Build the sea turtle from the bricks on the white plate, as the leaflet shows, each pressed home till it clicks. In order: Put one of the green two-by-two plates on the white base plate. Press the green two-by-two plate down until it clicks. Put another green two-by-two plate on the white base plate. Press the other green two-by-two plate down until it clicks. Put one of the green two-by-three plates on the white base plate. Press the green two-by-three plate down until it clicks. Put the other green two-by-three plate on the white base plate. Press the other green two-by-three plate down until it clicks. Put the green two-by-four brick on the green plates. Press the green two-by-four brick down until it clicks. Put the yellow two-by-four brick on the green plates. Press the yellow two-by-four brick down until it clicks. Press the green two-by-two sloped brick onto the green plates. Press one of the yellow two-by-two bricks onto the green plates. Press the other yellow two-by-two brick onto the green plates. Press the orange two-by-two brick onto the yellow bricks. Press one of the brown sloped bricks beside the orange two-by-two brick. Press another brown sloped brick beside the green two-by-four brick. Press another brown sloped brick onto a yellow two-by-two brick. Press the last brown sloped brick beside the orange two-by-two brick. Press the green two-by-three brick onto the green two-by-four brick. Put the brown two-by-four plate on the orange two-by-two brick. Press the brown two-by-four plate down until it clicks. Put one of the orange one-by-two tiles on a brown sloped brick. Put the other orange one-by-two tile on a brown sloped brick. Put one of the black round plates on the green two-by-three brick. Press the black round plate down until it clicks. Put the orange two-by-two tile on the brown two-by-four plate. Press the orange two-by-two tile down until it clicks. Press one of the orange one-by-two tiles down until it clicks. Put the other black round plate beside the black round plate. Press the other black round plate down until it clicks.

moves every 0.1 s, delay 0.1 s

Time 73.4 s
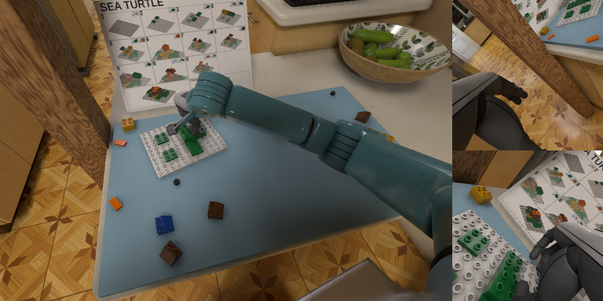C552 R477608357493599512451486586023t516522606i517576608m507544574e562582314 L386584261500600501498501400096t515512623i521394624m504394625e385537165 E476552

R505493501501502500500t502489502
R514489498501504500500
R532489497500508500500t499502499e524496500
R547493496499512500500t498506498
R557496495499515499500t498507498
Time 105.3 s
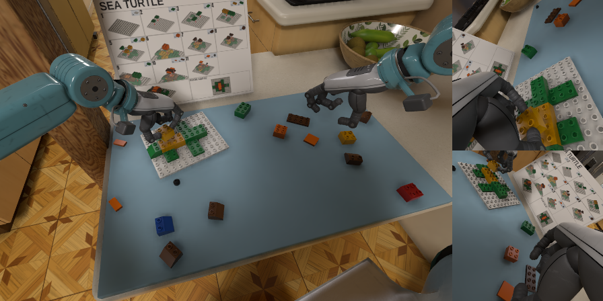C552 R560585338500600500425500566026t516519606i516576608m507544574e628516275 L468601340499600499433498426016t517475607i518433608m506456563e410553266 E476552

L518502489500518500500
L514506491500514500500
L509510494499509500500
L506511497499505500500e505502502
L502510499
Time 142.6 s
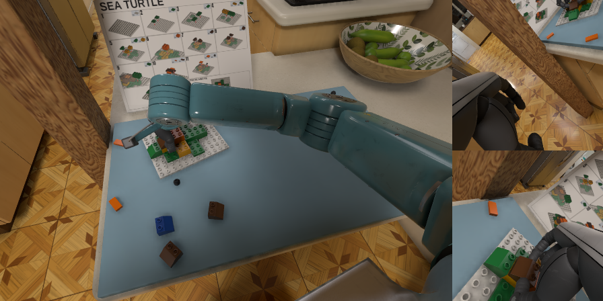C552 R465607340501600499450502587016t517525606i517568607m507545563e550570320 L386585261500600500498500400027t516482606i516425607m506456574e385535165 E476552

R500501500t500500501i500499500 L516496504500512500500
R500500500t500499500i500501500 L526496505500520500500
R500498500500500500500t500498500i500502500 L534498506500526500500
R501490500t500497499i500503500 L539500507500529500500
R505479500t499497500i499503500 L541502508500530500500
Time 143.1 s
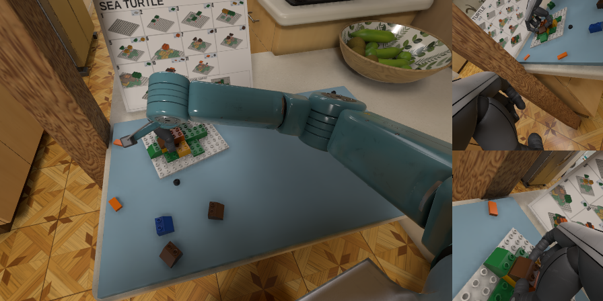C552 R466605339502600498450502587019t517523606i517570607m507545563e550569320 L400584263500600500461500408027t516482606i516425607m506456574e382536171 E476552

R520471500500498500500t499495500i499506500m500499504 L541503507500531500500
R537469500500496500500m500498507 L541504507500531499500
R551474500500495500500i500503500m500499509 L542504507500531499500
R558479499500494500500e559488501 L541505508500530500500
R560484499500493500500m500501504e564487495 L541506508500530500500
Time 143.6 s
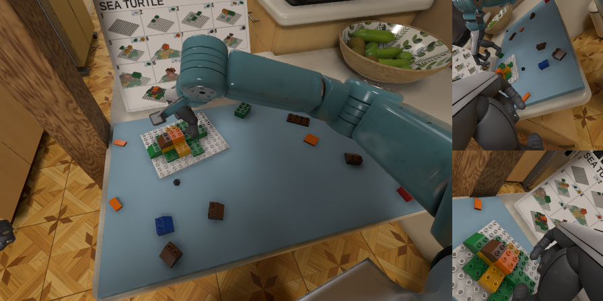C552 R482592339502600499445501584026t516519606i516575607m507543571e563565322 L420585266500600500421500439027t516482606i516425607m506456574e377539184 E476552

R561487499499494500500m500500502 L541506507499531500500e495509551
R562490499499494500500 L541507507500531500500e499508553
R563491499500494500500m500500501 L541508507500531500500e503509555
R563492499500493500500 L541509507500530500500e508511557
R562494500499493500500 L540510507500530500500e513512558
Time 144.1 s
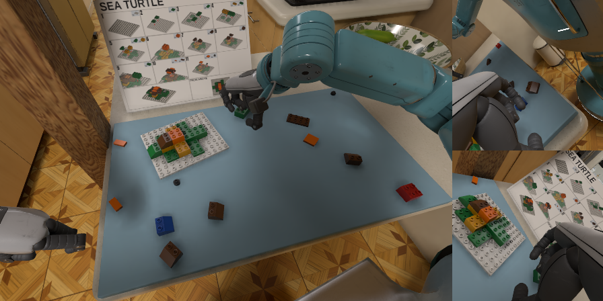C552 R515586339501600500436500577026t516518606i517575607m507543574e597558315 L442590270500600500400500491027t516482606i516425607m506456574e375545211 E476552

R561495500499494500500 L540512507500530500500e519512558
R560495499500494500500 L540513507500530500500e524512557
R556496500500495500500 L538515506500528499500e528512551
R550499500500496500500 L534516506500525499500
R542501500500496500500 L528518505500521500500
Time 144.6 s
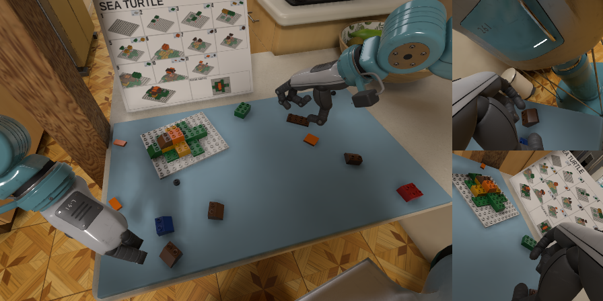C552 R548584339500600500427500569026t516518606i517575607m507544574e628535285 L464597274500600500412500547027t516482606i516425607m506456574e389552245 E476552

R534502500500497500500 L523519503500517500500
R523503501500498500500 L514518503500511500500
R515504500 L507515502500505500500
R508503499500499500500 L503509501
R503501500 L501503500501500500500
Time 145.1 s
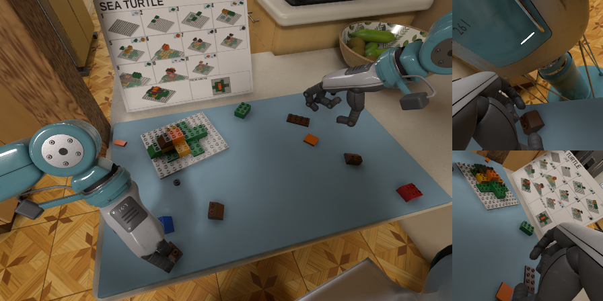C552 R560585338500600500425500566026t516518606i517575607m507544574e631527276 L471605275500600499422500562027t516482606i516425607m506456574e397557253 E476552

hold
hold
L506502499
L513504498
L516509498
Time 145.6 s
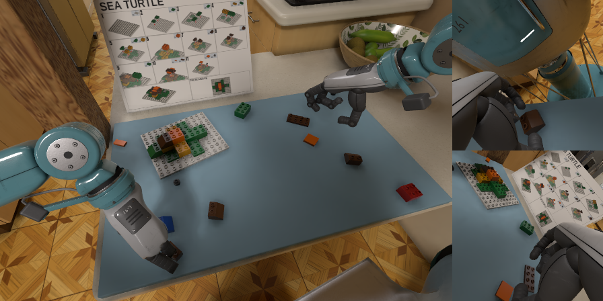C552 R560585338500600500425500566026t516518606i517575607m507544574e631527275 L473606275500600500422500562027t516482606i516425607m506456574e397558254 E476552

L515514498
L510515499
L503512500
L500507500
hold
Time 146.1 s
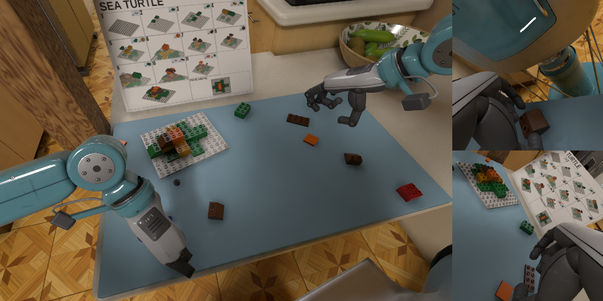C552 R560585338500600500425500566026t516518606i517575607m507544574e631527275 L478612274500600500422500562027t516482606i516425607m506456574e401562256 E476552

hold
hold
Lt501495500i501505500
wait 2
Lt500498500i500505500
hold
